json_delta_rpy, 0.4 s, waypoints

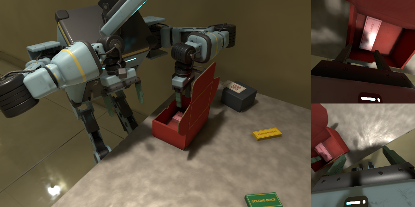R 425 -107 195, 35 1 -94, 0 -100 -1, 110. L 422 166 103, 8 3 -100, 37 -93 0, 68. Base. Camera 1032 -431 727, -64 47 -61, 59 81 0

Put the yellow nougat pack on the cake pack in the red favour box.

{"right": {"position": {"x": -0.2, "y": 0.6, "z": -0.1}}, "left": {"position": {"x": -11.3, "y": 158.4, "z": 36.3}, "rotation": {"roll": 2.8, "pitch": -1.3, "yaw": 14.1}}, "base": {"forward": -0.1, "left": 0.0, "turn_left": 0.0}}
